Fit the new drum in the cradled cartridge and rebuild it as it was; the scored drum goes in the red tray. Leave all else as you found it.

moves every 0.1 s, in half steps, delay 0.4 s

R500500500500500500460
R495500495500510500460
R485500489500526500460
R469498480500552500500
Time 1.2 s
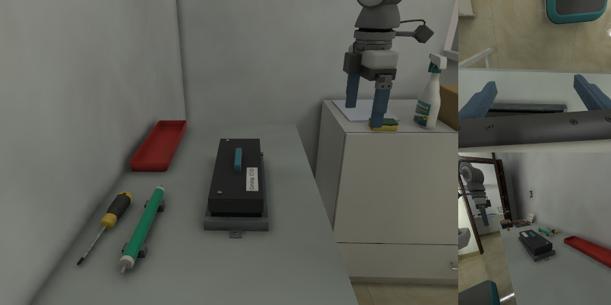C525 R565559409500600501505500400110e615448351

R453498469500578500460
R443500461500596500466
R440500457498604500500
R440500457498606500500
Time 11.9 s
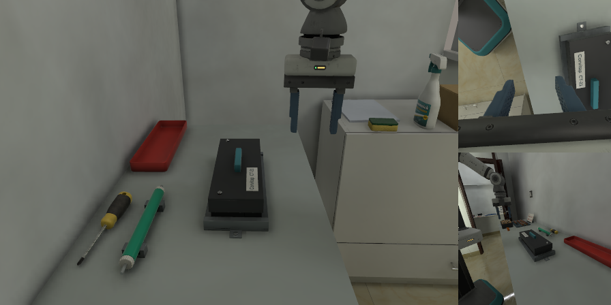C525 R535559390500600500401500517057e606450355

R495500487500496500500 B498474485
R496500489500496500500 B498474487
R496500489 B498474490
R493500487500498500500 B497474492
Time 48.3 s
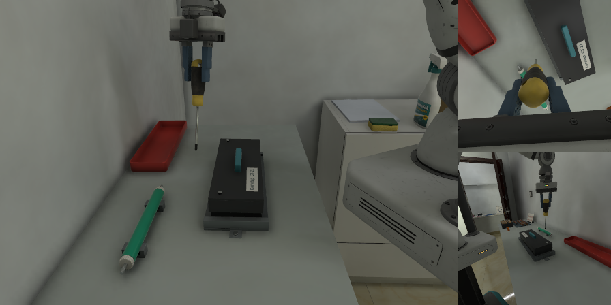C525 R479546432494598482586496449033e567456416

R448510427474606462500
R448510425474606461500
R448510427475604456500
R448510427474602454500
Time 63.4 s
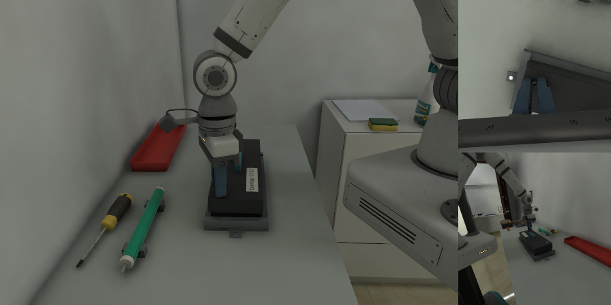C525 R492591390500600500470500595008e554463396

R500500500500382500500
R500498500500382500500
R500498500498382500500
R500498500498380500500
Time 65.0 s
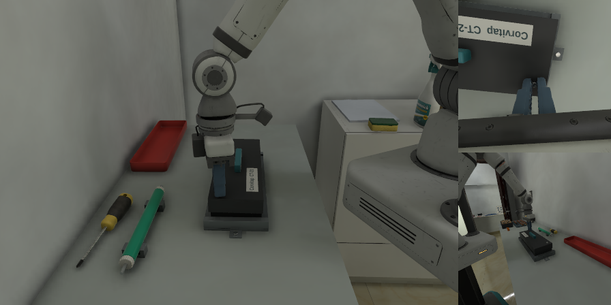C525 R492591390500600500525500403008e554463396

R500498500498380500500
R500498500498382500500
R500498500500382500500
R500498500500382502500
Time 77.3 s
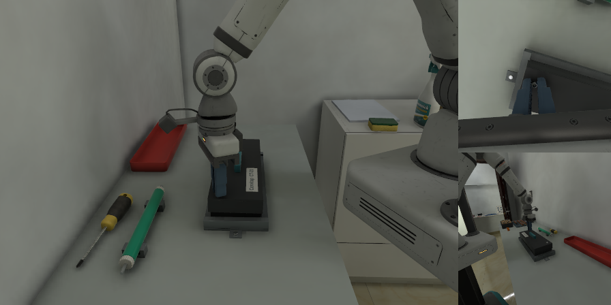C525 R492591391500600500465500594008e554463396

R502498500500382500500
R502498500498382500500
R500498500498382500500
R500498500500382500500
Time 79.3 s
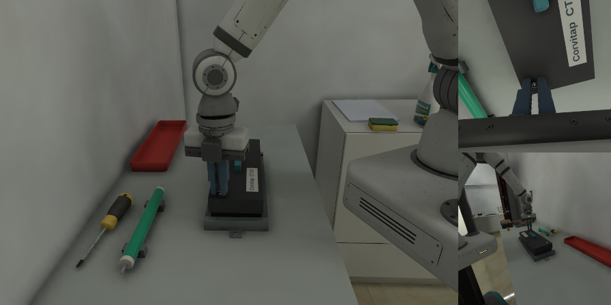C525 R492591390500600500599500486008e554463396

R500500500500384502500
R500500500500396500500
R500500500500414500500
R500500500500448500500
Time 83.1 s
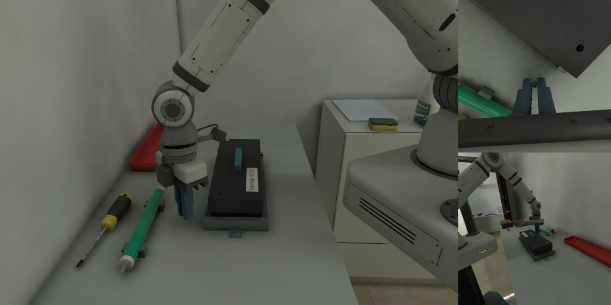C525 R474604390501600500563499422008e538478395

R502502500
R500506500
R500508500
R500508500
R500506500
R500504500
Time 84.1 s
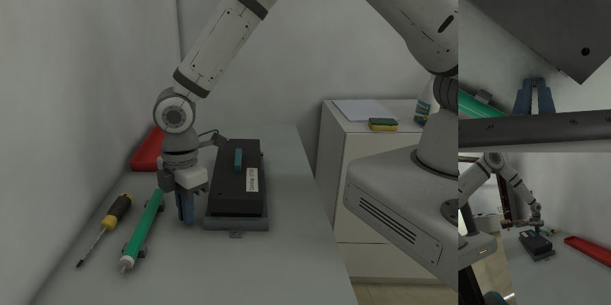C525 R474606390500600500563500422008e537479395

hold
hold
R500500500500500500512
hold
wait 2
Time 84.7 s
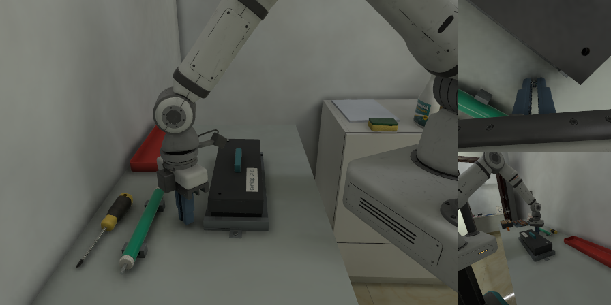C525 R474606390500600500563500422008e537479395

R500496500
R500482500
R500462500
R500430500
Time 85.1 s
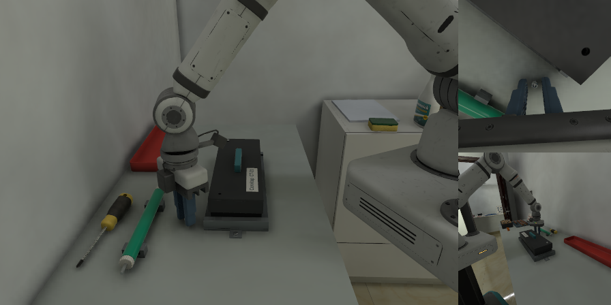C525 R474607390501600500563500422020e537479395

R501406504500506502500
R508404519500532500500
R514420538500564500500
R517454554500592498500
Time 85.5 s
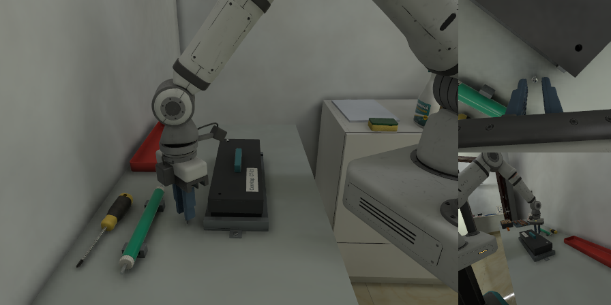C525 R474601390501600500563500422020e539477395

R521484561500606498500
R521500563500612498500
R521500565502614500500
R521500565502614500500
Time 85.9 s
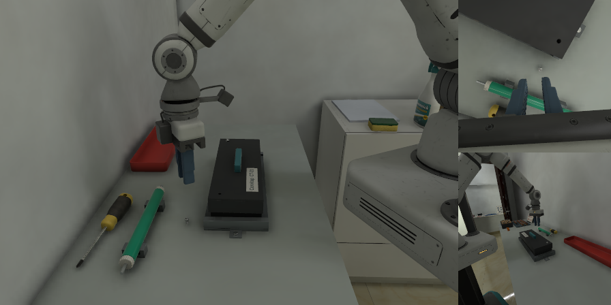C525 R476583395500600500536500407020e549467398

R521500565500614500500
R521500565500614500500
R521500565500614498500
R523500563502614498500
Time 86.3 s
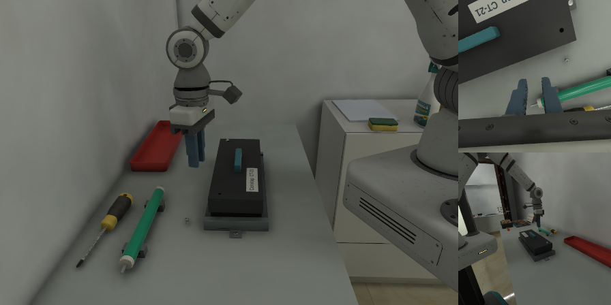C525 R480582407500600500467500406020e552464404

R521500563502614500500
R521498565502614500500
R521498565500614500500
R521500565500614500500
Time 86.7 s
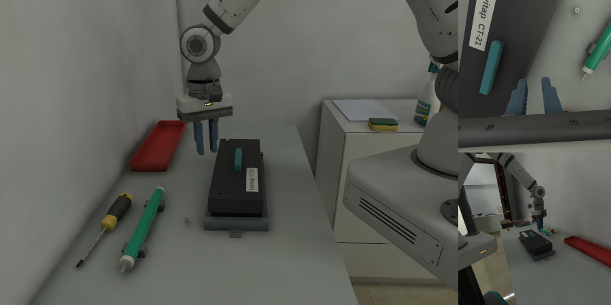C525 R485583422500600499405500469020e555463410

R521500563500614500500
R521500563500614498500
R521500563502612498500
R521504565502612500500
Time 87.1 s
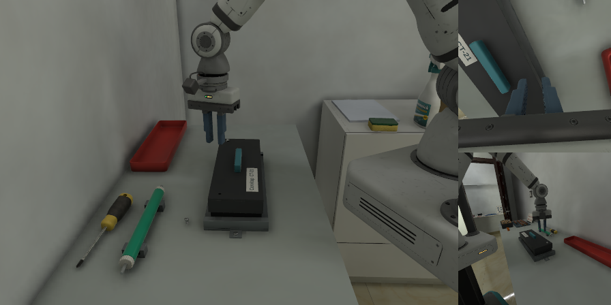C525 R490582436500600500413500549020e557462416

R520510559502606500500
R515520542500574500500
R506528521500538500500
R503522505
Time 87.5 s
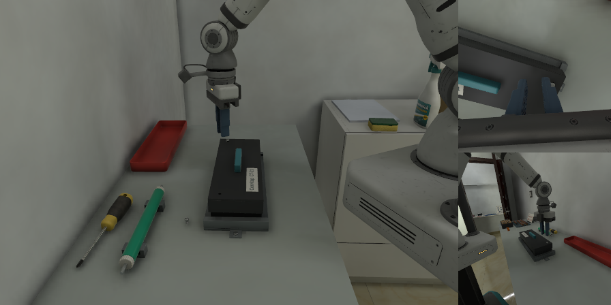C525 R494583449500600500476500597020e559462423

hold
hold
hold
hold
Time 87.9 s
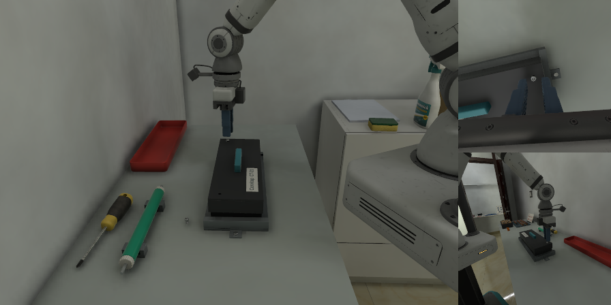C525 R497587457500600499522501598020e559464428

R498502498
R498506498
R498510498
R498510498
R498510498
R500510500
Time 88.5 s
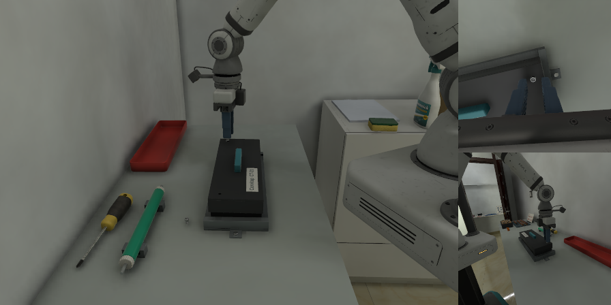C525 R497587457500600500521500598020e558464428

R500512500
R500512500
R500510500
R500500500
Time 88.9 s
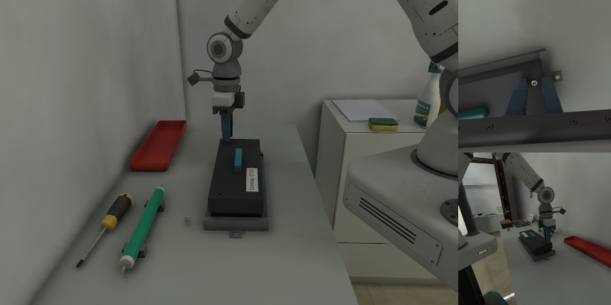C525 R496590456500600500521500598020e557465428

hold
hold
hold
hold
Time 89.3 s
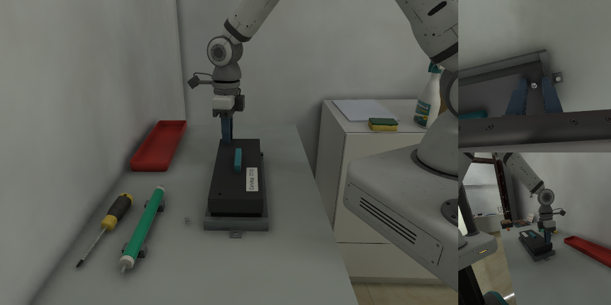C525 R496591456500600500521500598020e556466429

hold
R500500500500500500497
R500498500500500500480
hold
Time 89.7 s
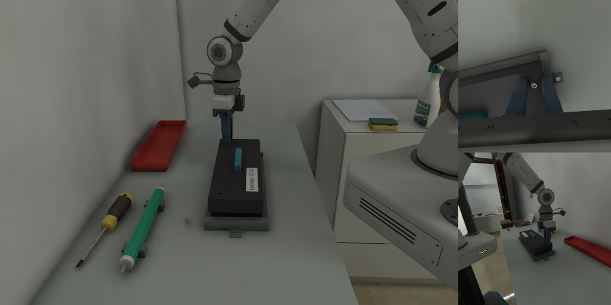C525 R496591456500600500521500598020e556466429

hold
hold
R500500500500494500500
R500498500500454500500
R500498500500410500500
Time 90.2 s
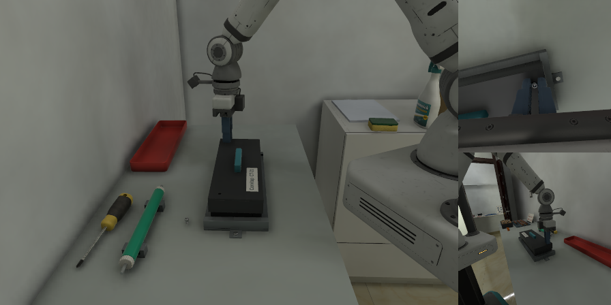C525 R496591456500600500521500598009e556466429

R500498500500386500500
R500498500500382500500
R500498500500382502500
R500498500500382502500
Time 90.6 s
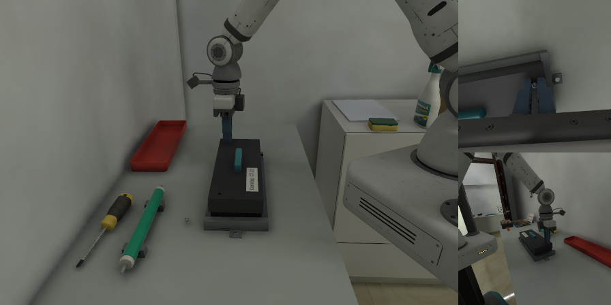C525 R496591456500600500509500600008e556466429

R500498500500382500500
R500498500500380500500
R500498500500380500500
R500498500500382500500
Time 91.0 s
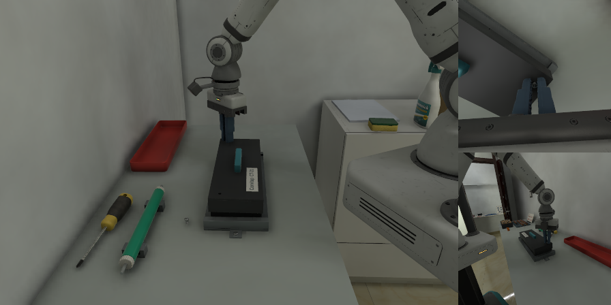C525 R496591456500600500441500580008e556466428

R500498500500382500500
R500498500500382502500
R500498500500382502500
R500498500500380500500
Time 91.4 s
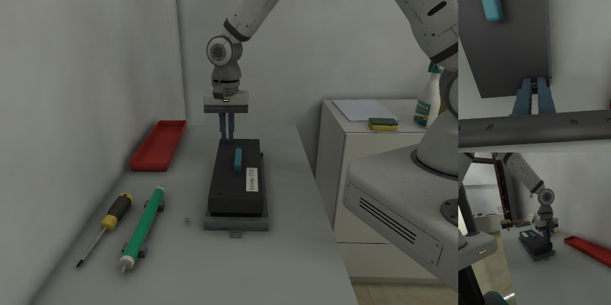C525 R496591456500600500400500497008e556466428

R500498500500380500500
R500498500500382500500
R500498500500382500500
R500498500500382500500
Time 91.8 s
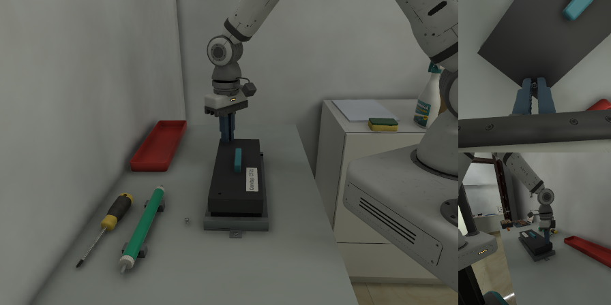C525 R496591456500600500436500423008e556466428

R500498498500382500500
R500498498500380500500
R500498498500380500500
R500498500498382500500
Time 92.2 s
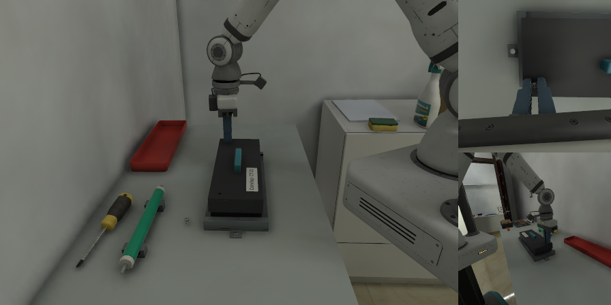C525 R497591456500600500505500400008e556466428

R500498500498382500500
R500498500500382502500
R500498500500380502500
R502498500500384500500
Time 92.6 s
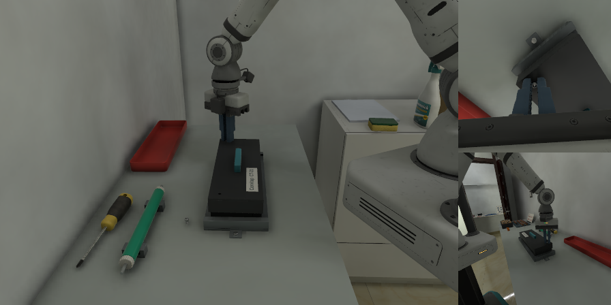C525 R496591456500600501585500447008e556466428

R500498500500396500500
R500498500500414500510
R500498500500448500509
hold
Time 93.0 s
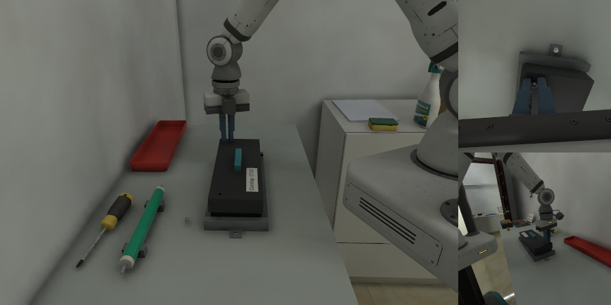C525 R496591456500600500598500518008e556466428

hold
hold
hold
hold
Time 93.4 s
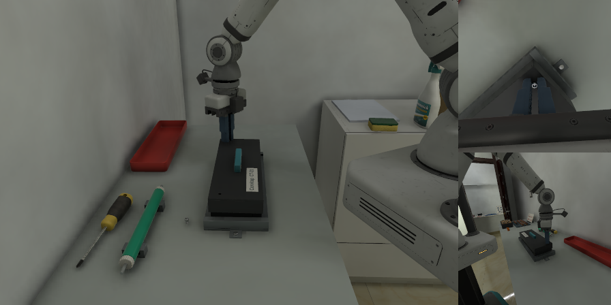C525 R496591456500600500562500578008e556466428

hold
hold
hold
R502500500500546500500
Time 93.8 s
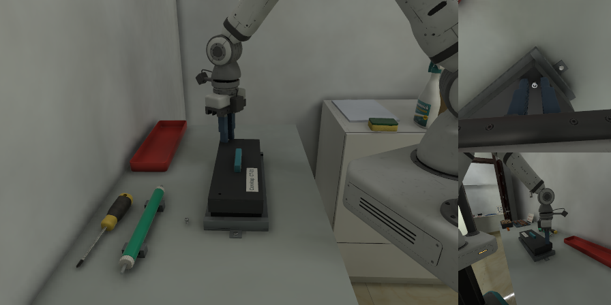C525 R496591456500600500562500579017e556466428

R502502500500594500500
R500502500500616500500
R500500500500618500500
R500500500500618500500
R500500500500620500500
R500500500500620500500
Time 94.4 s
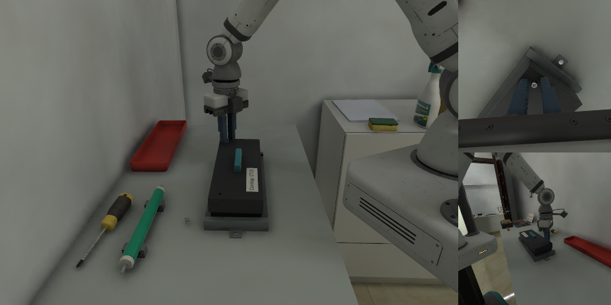C525 R497591456500600500577500564017e556466428

R500498500500618498500
R500498500500618498500
R500500500500618500500
R500500498500618500500
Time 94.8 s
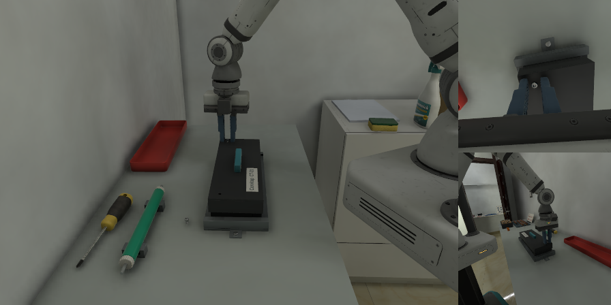C525 R497591456500600500597500474017e556466429

R500500498500618500500
R500500500500620500500
R500500500500620498500
R500498500500618498500
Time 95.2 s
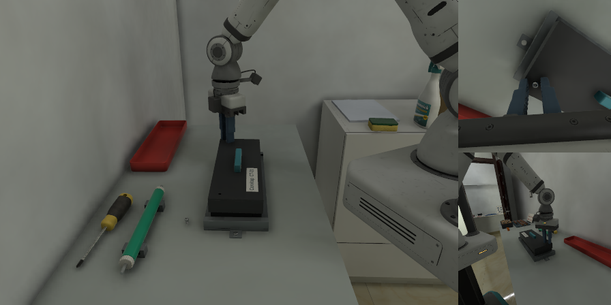C525 R496591456500600500544500410017e556466429

R500500500500618500500
R500500500500618500500
R502500500500618500500
R500498500500618500500
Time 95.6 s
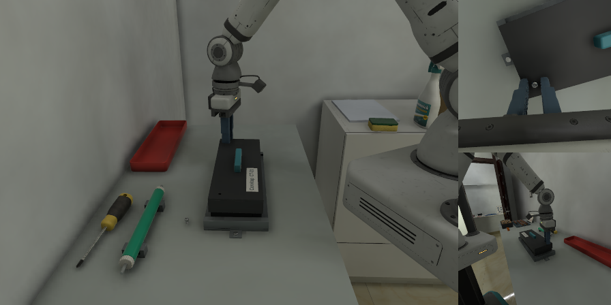C525 R496591456500600500461500408017e556466428

R500498500500620500500
R500500500500620500500
R500500500500618498500
R500500500500618498500
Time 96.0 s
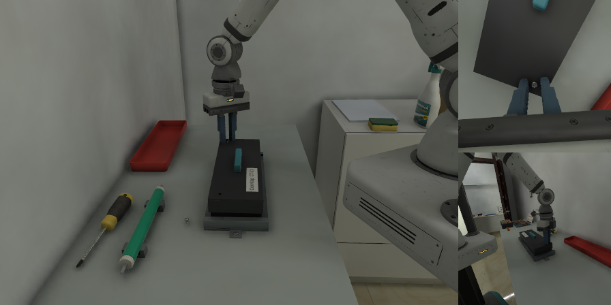C525 R496591456500600500409500458017e556466429

R500500500500618500500
R502500500500618500500
R500498500500616500500
R500498500502606500500
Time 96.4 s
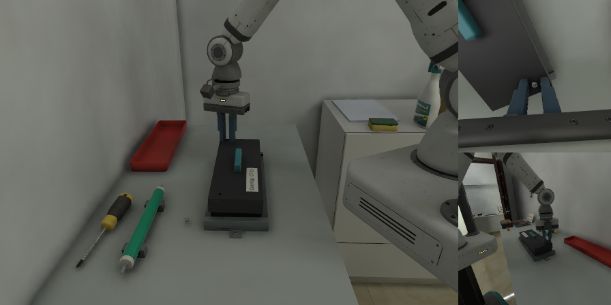C525 R496591456500600500409500541017e556466429

R500500500502586500483
R500500500500552500500
R500500500
hold
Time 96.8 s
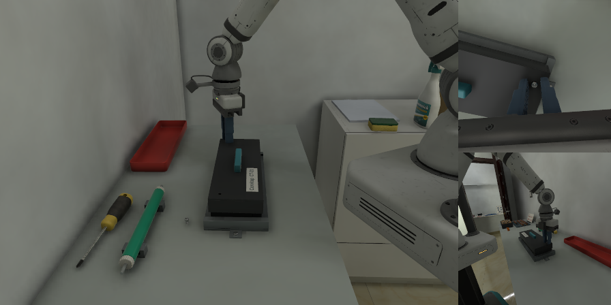C525 R496591456500600500481500598017e556466429

hold
hold
R500500500500492500500
R500500500500452500500
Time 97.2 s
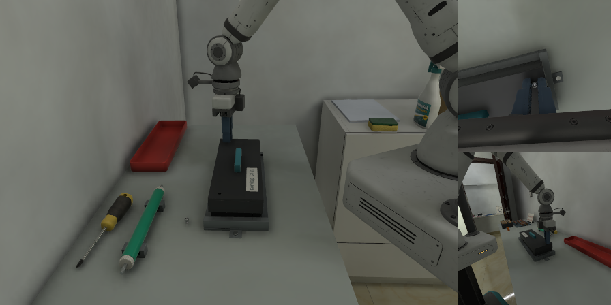C525 R496591456500600500522500598008e556466428

R500500500500410500500
R500500500500386500500
R500500500500382500500
R500500500500382500500
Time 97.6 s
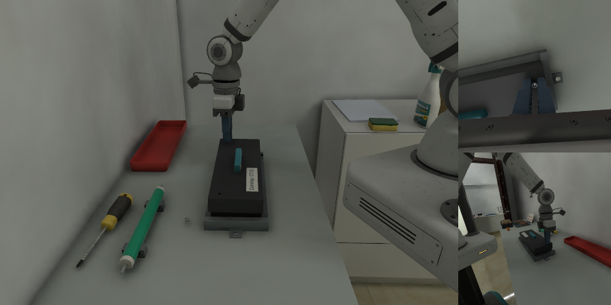C525 R496591456500600500520500598008e556466428

R500500500500382500500
R500500500500382500500
R500500500500382500500
R500500500500380500500
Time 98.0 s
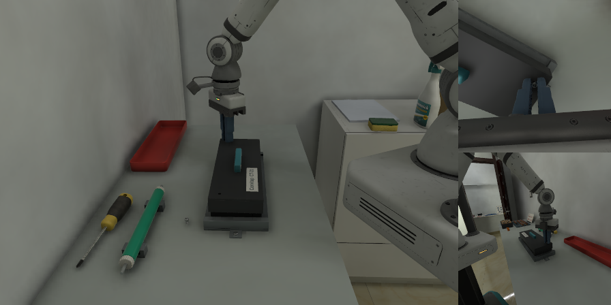C525 R496591456500600500441500580008e556466428

R500500500498380500500
R500500500498382500500
R500500500500382502500
R500500500500382502500
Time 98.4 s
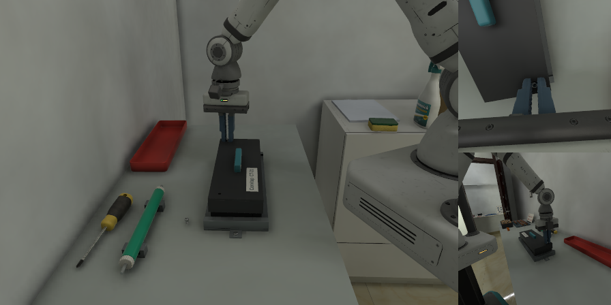C525 R497591456500600500400500509008e556466428

R500500500500382500500
R500500500500380500500
R500500500500380500500
R500500500500382500500
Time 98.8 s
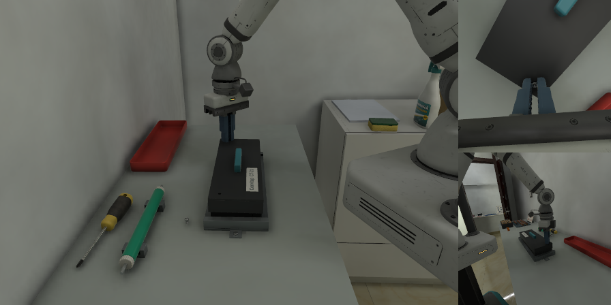C525 R497591456500600500428500430008e556466428

R500498500500382500500
R500498500500382500500
R500498500500380502500
R500498500500380502500
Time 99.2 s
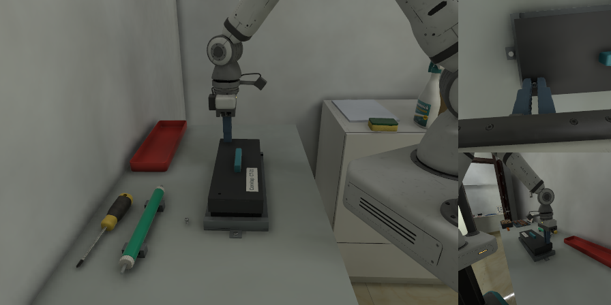C525 R497591456500600500505500400008e556466428

R500498500500382500500
R500498500500382500500
R500498500500382500500
R500498500500382500500
